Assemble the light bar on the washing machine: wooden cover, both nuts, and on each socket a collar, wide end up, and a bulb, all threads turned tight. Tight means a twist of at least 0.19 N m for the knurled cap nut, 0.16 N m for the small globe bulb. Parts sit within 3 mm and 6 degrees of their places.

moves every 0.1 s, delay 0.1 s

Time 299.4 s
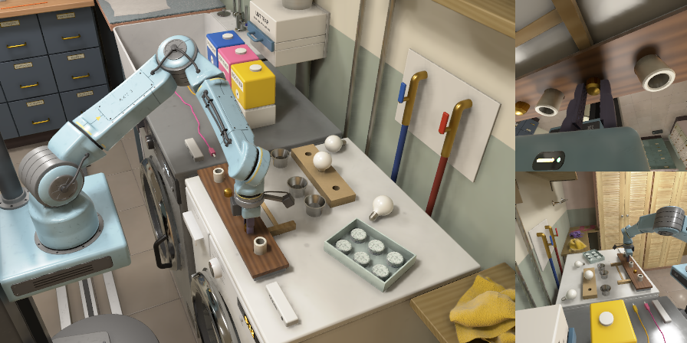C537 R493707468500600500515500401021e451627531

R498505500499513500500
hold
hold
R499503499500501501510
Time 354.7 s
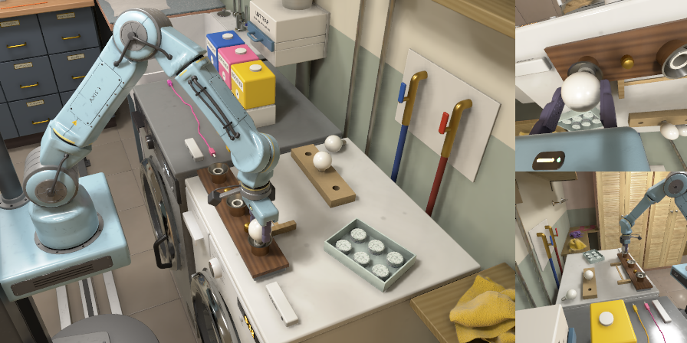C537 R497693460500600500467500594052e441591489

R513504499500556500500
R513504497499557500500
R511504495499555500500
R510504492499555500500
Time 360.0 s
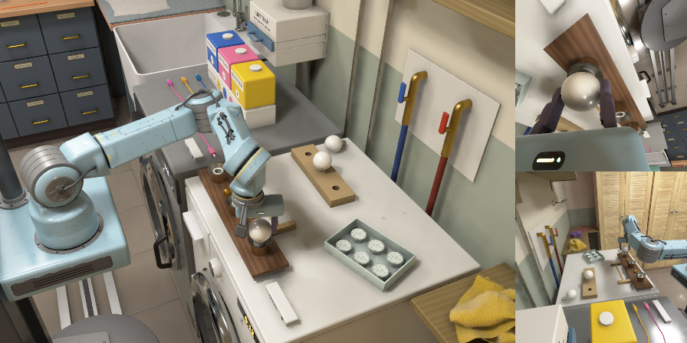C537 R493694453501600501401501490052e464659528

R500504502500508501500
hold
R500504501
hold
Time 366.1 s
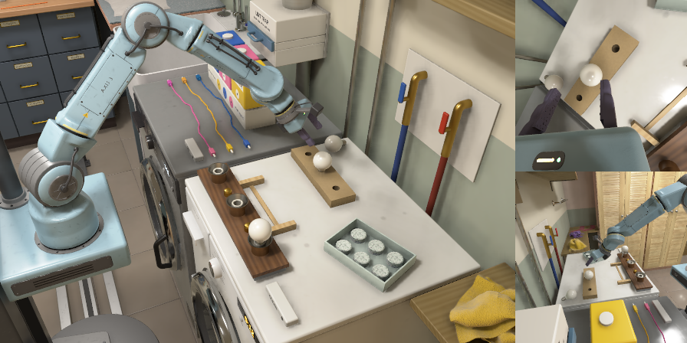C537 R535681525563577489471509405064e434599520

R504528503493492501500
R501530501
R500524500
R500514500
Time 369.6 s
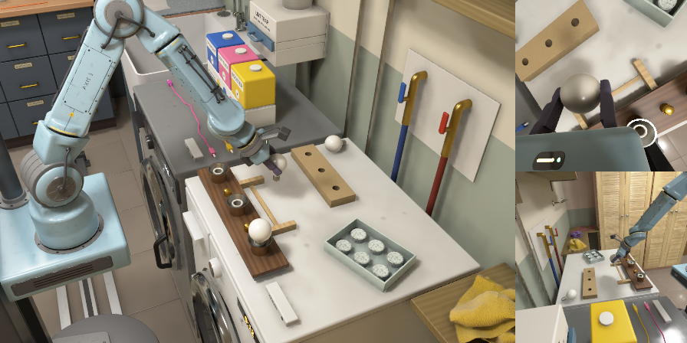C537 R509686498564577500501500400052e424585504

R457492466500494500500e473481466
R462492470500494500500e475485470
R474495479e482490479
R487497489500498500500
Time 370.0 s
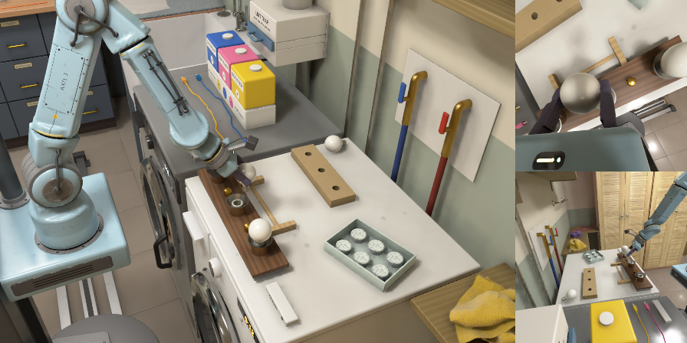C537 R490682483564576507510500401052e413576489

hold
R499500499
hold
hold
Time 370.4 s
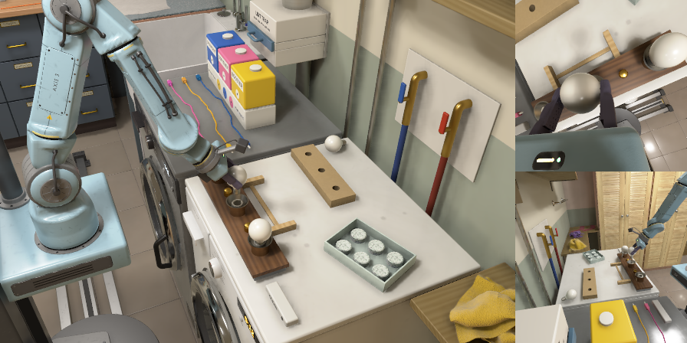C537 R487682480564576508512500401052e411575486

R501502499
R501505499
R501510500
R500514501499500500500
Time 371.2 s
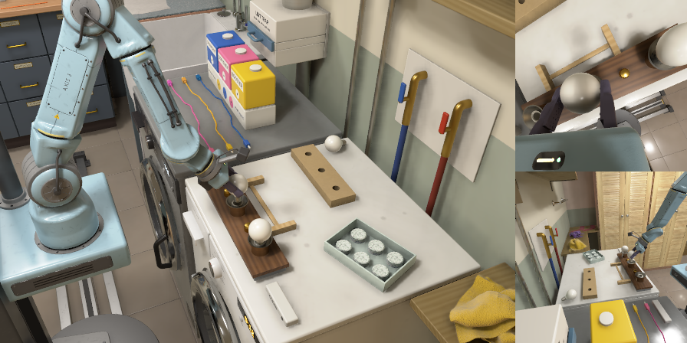C537 R487689480564576507512500401052e418579491

R500508500
R500504500
R500502500
hold
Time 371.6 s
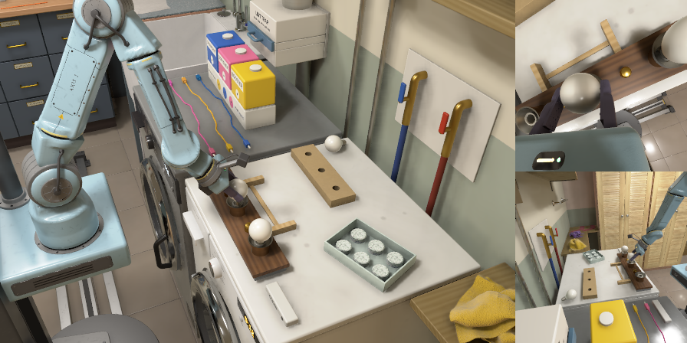C537 R487692480564576507512500401052e422580493

hold
R500501500500500500510
hold
hold
hold
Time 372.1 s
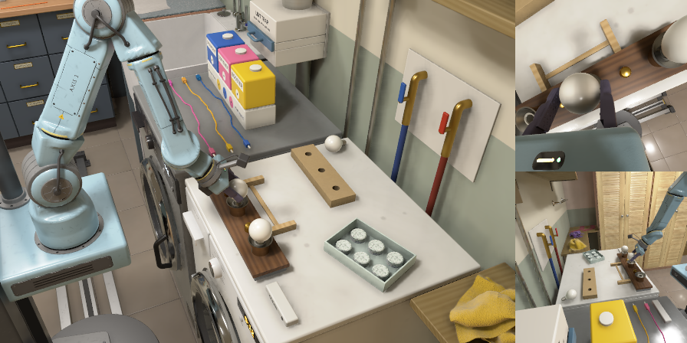C537 R487692480564576507512500401062e422581493

R500500499500500501500
R500499497500500503500
R500499496501501505500
R499500498501501507500
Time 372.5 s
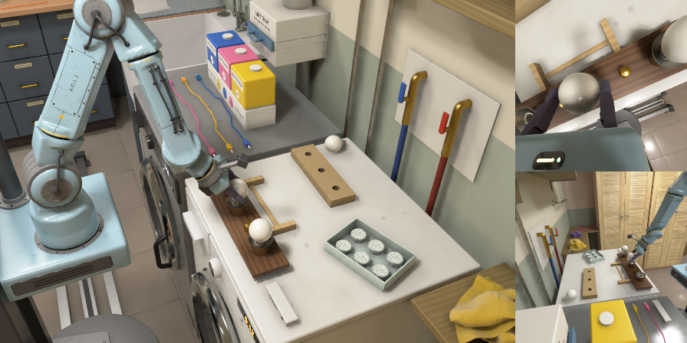C537 R487692480563577507512500401062e422580492

R499501500500501508500
R499500500500501509500
R498501500500502510500
R498501499500502509500
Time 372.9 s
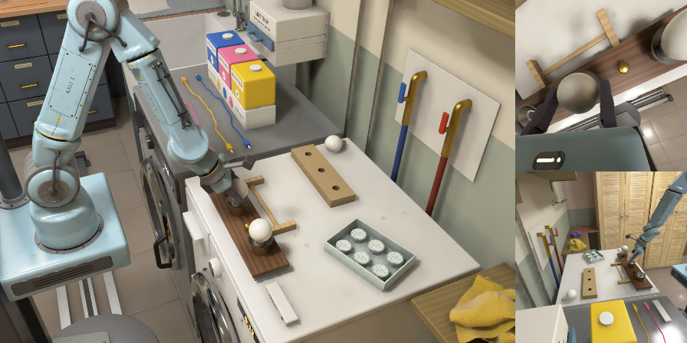C537 R487692479554584507510502401062e420579486

R499502500500501507500
R498504500500501506500
R499503500500500505500
R500500501500500503500
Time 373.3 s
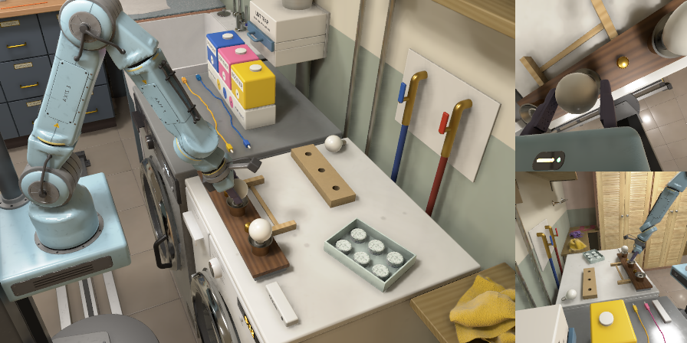C537 R486693479544590505508502400062e421578474

R501495500e498501472
R501496501500501502500
R501499499500501502500
R500501501500500503500
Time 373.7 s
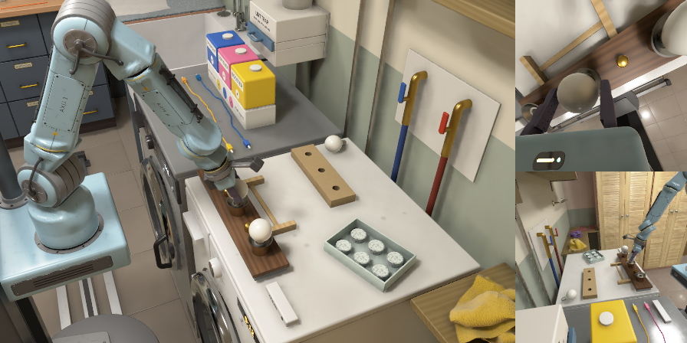C537 R486692479541591504506502400062e421579462

R499500501500500503500
R499500500500501504500
R499500501500501504500
R500500500500500503500
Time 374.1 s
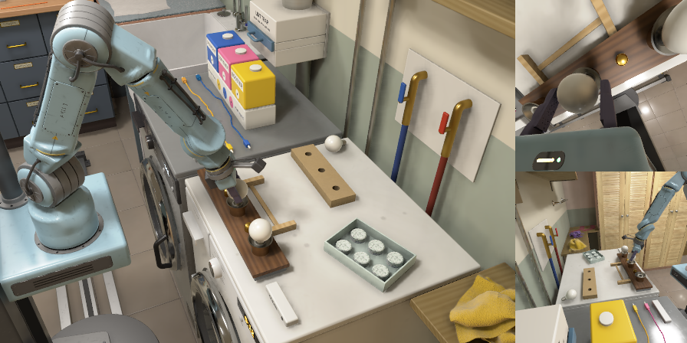C537 R486692479536593504506502400062e422580457

R500500499500500503500
R499500500500501503500
R499501500500501503500
R500500501500500503500
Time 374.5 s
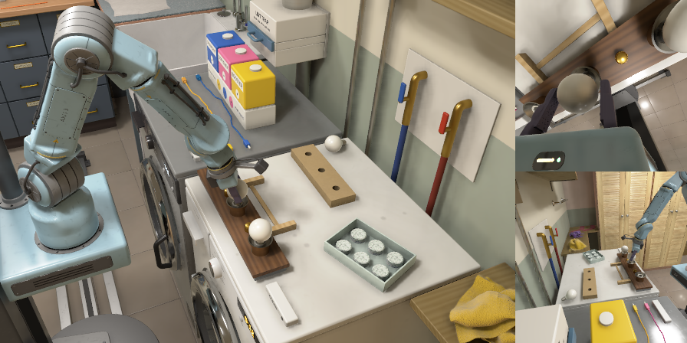C537 R486692479532595503505502400062e423581454

R500500500500501503500
R499500499500501503500
R499501500500501504500
R499501500499502512500
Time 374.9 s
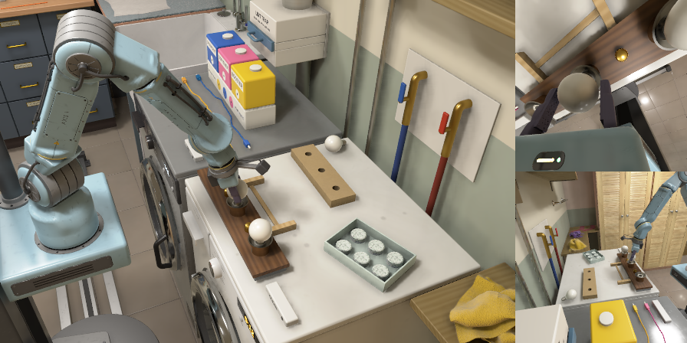C537 R486692479527596503504502400062e424582452

R498500500498504520500
R498499500499504519500
R498499501499502512487
R498500502499501506500
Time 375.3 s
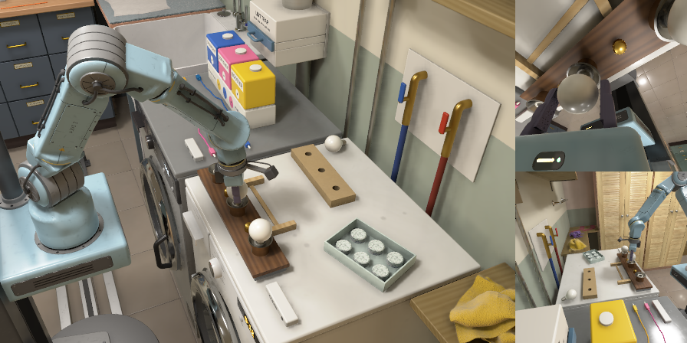C537 R485692479505600500499501400062e430587447

R500500503
R500500502
R500500501500500500494
hold
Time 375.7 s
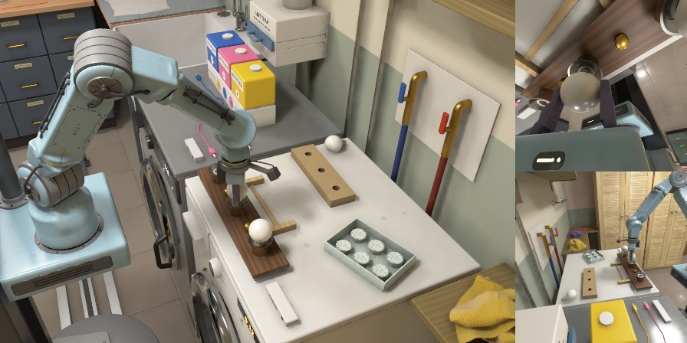C537 R484692480500600500498500400053e432589447

hold
R498500500500509500500
R496501500500521500500
R492501502500536500500
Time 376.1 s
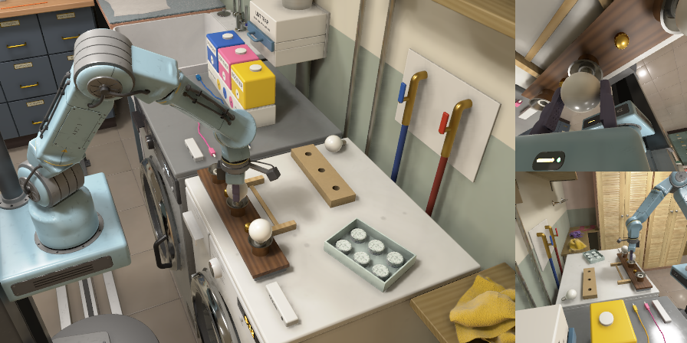C537 R484692480500600500493500400052e432588448

R490501504500548500500
R490501506500553500500
R492501508500554501500
R493501510499553501500
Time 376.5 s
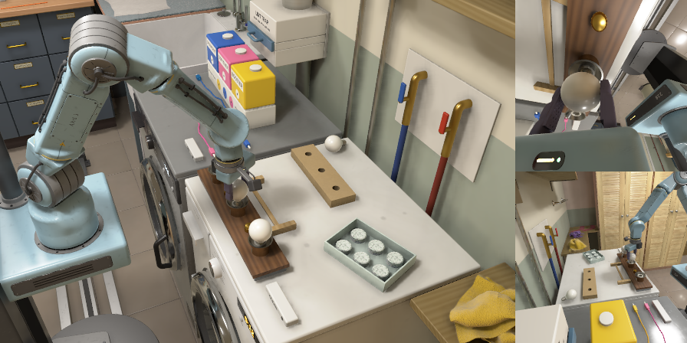C537 R480692482501600500434501425052e429584455

R496501511499553501500
R498501512499554501500
R500501512499555501500
R503501512500555501500e503500517
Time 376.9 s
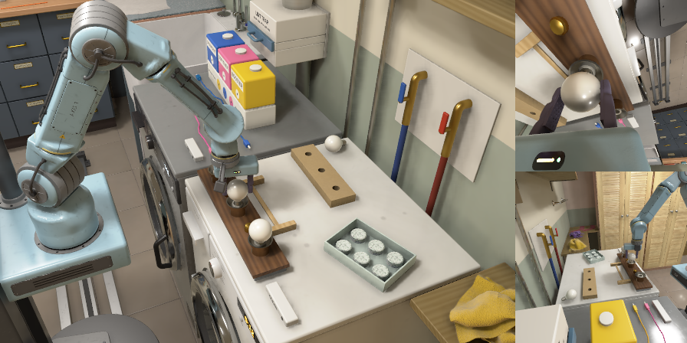C537 R478692486501600500400501495052e427582465

R505501511500555501500e504502515
R508501510500557501500
R510501509500558500500
R512501507500558500500
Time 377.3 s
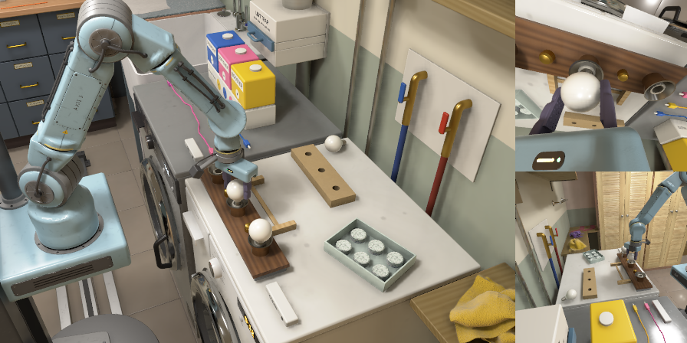C537 R480692491500600500429500570052e428582473

R513501504500558500500
R514501501499559500500
R514501498499559500500
R513501495499558500500
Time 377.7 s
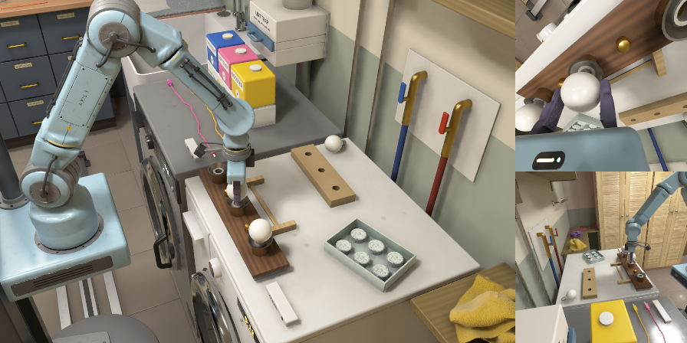C537 R485692493499600500508500600052e430583480

R511501493498558500500
R510501490498558500500
R507501488498558500500
R504501487499558500500
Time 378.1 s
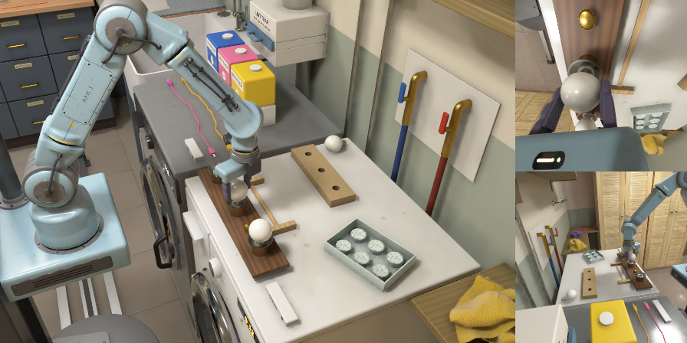C537 R490692490500600501582499557052e432585487

R502501486499559500500e502503511
R499501487499558501500e501502511
R496501487499558500500
R493501488499558500500
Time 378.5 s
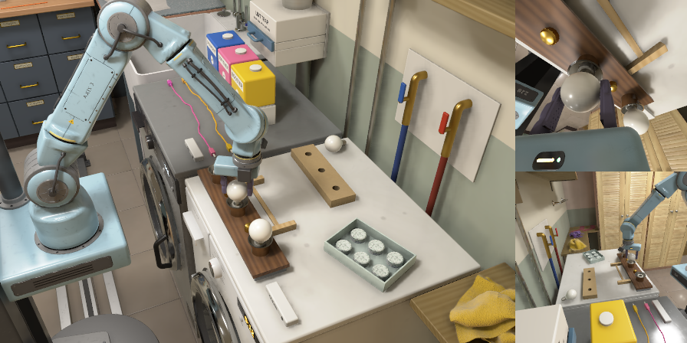C537 R491693485500600500597500475052e432586492

R491501490499558500500
R489501492499559500500
R488501495499558500500
R487501498499559499500
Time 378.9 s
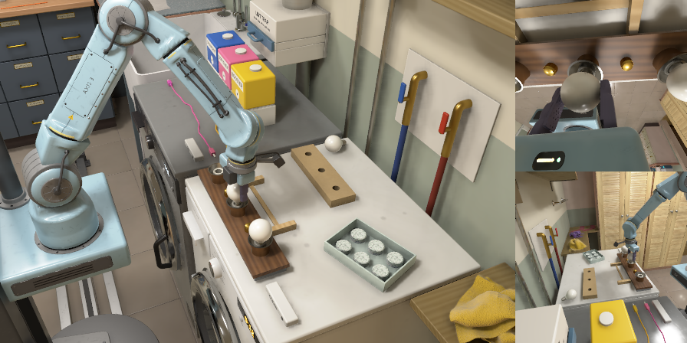C537 R488693481500600501543501410052e431587499

R487501500498558499500e493504523
R489501502498552500500e494506526
R492500503498539501500e496511531
R495500502498524501500e498513530
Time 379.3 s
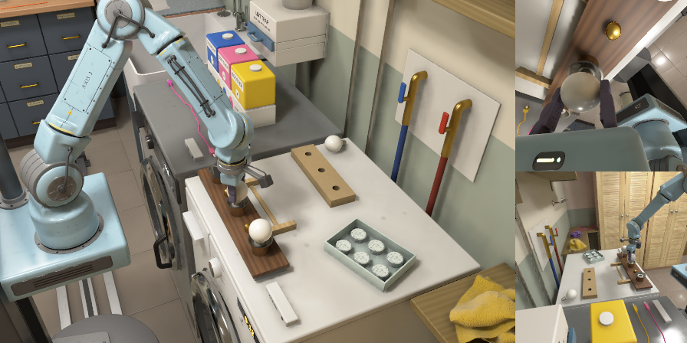C537 R482693481501600501461502408052e428588508

R498500501498510501500e500509519
hold
hold
R500500499499500501510
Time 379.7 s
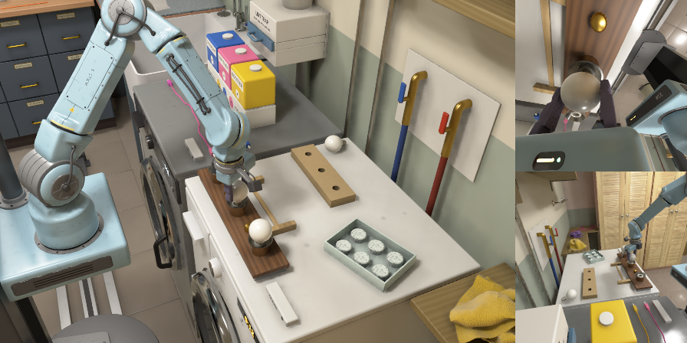C537 R481693482501600501442501419052e427591516

R500500499499500501509
hold
hold
hold
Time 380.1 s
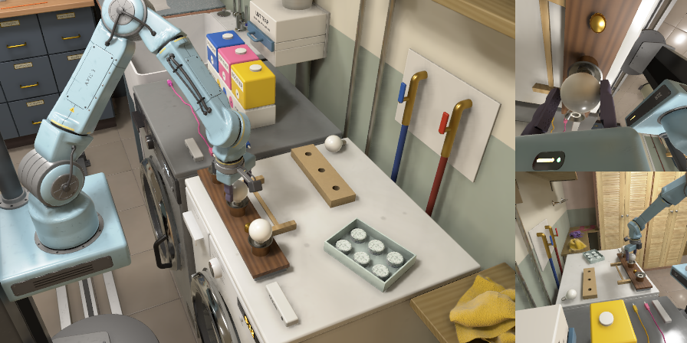C537 R481693481500600500442500419061e427592516

R500500499500495500500e500501502
R501499496500488500500e501502502
R505500494500472500500e504498491
R510500495500455500500
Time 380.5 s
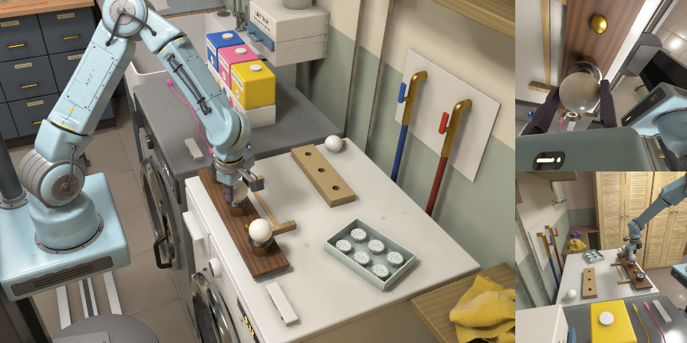C537 R481693481500600500449500414061e428592516

R513500497501446501500
R514500500501443501500
R515500503501443500500
R514500506500442500500
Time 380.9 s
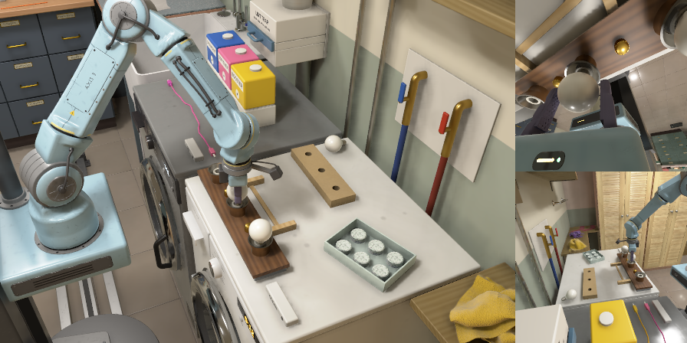C537 R486693479500600500521500402061e431589506

R512500509500442500500
R509500512501441501500
R506500513501442501500
R504500515501442500500
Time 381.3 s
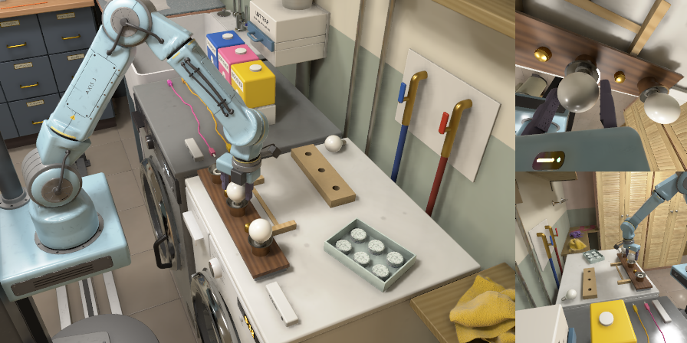C537 R491693483500600500589500454061e433588498

R501500515501442500500
R497500514500442500500
R494500514500442500500
R491500513500443501500
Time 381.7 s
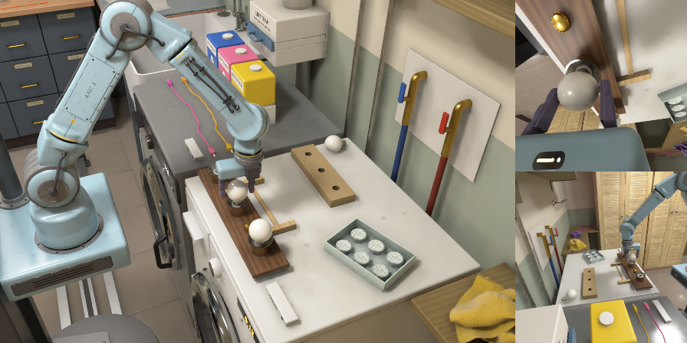C537 R492693489500600500592500538061e432586492

R489500510501442501500
R487500507501442500500
R486499504501442500500
R485500501500442500500
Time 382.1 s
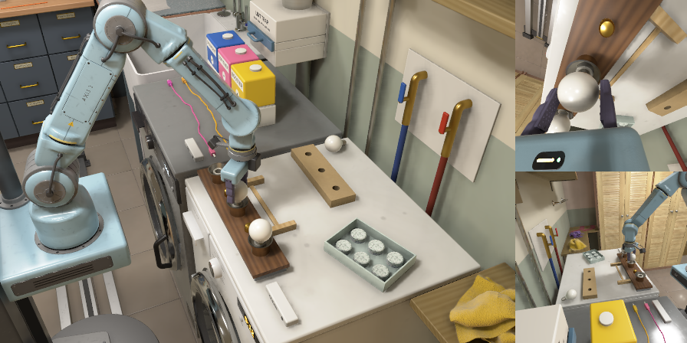C537 R487693494500600500530500595061e430584486

R486501497500442500500
R486500495500442500500
R488500492501444500500
R490500490501445501500
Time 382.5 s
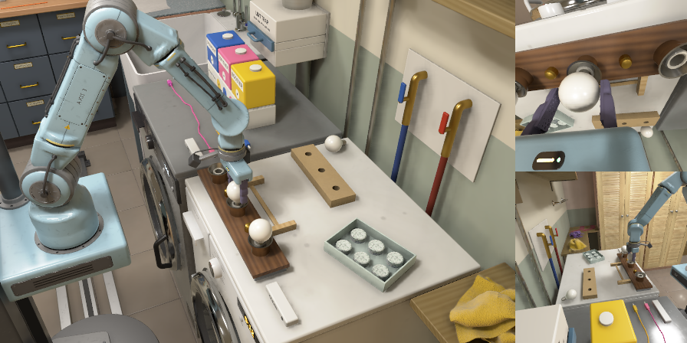C537 R481693493500600500447500585061e428582479

R492500488500445500500
R494500487500445500500
R497499486501446500500
R501500486501446500500
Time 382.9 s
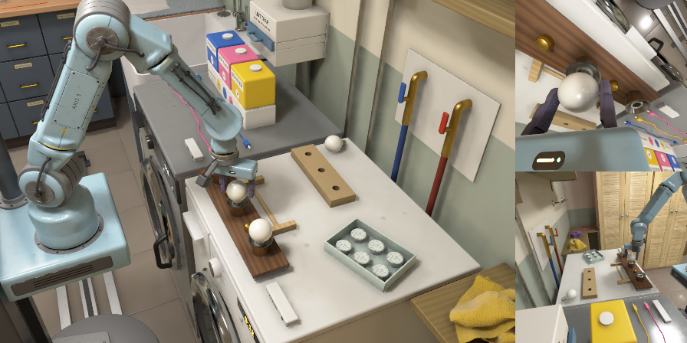C537 R477693488500600500402500518061e426581471

R503500487501447500500
R506500488500447500500
R508500489500447500500
R511500491500446500500
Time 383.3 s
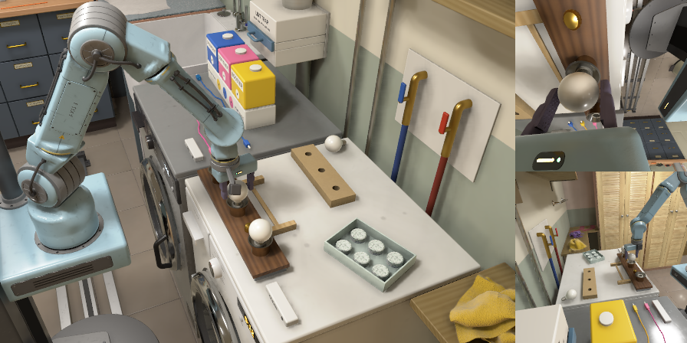C537 R479693482500600500419500442061e427582461

R512500493501448500500e508510474
R509501495501461500500e507510477
R506500498500475500488e505507485
R503500502500488500500e504504495
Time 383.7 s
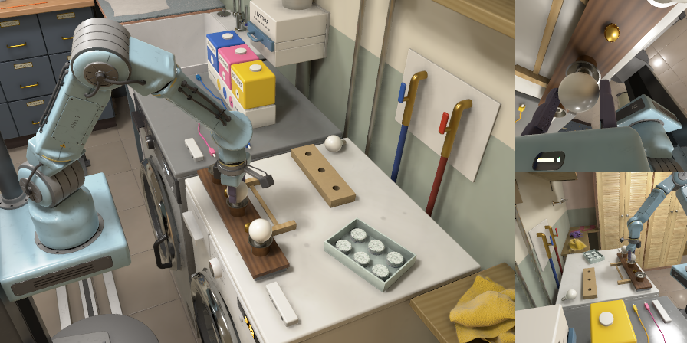C537 R483693479500600500477500403061e430586451

R502500503500496500500
hold
R500500501500500500495
hold
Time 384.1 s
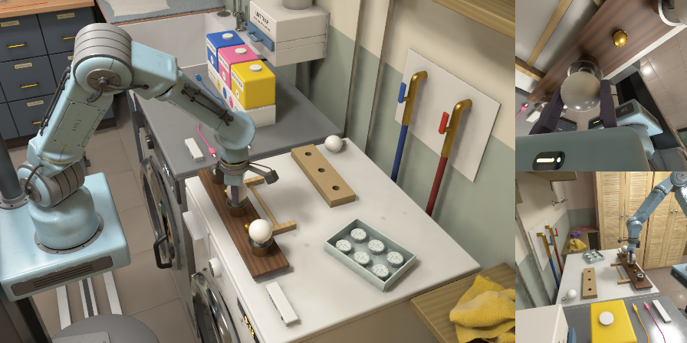C537 R484693480500600500489500401052e431587450

hold
hold
hold
R498500501500510500500
R496500501500521500500
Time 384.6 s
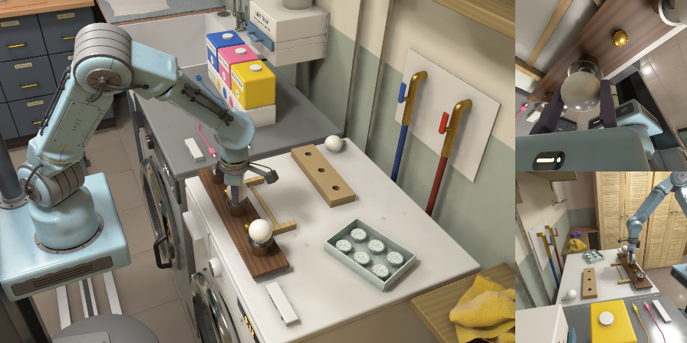C537 R484693480500600500487500401052e431587450

R493501503500536500500
R490501505500549500500
R491501508499554500500
R492501509499554501500
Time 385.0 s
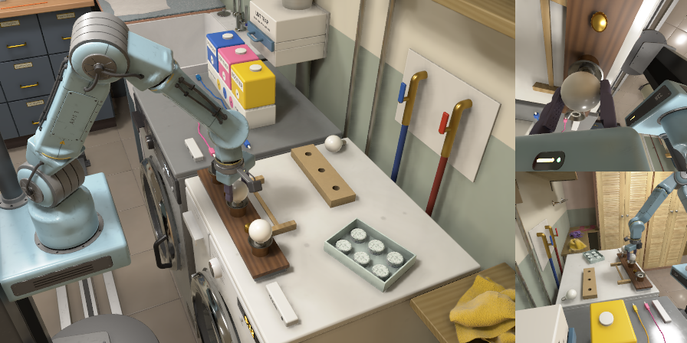C537 R480693481501600500434501425052e429584456

R494501510500553501500
R496501512499553501500
R499501512499554501500
R501501512500555501500
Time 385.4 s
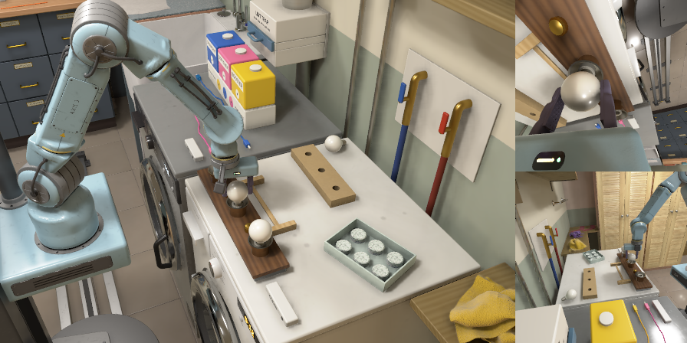C537 R478693486501600500400501495052e427582466

R504501512500555501500
R506501511500556501500
R508501509500556501500
R511501508500558500500
